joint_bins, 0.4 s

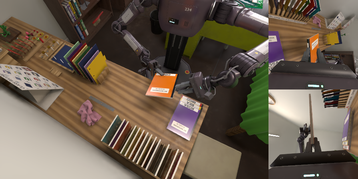R joints 23 45 -78 109 41 25 -53, 449 12 150, 56 71 43, 33 29 -90, 7. L joints 112 60 -104 98 -42 37 -46, 565 130 269, 21 -77 -60, -36 -63 69, 24. Torso joints 623. Base. Camera 929 99 950, -37 -23 -90, -40 92 -8

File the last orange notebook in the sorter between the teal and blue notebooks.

126 146 139 125 137 159 150 0 127 108 137 110 128 154 135 56 128 128 128 128
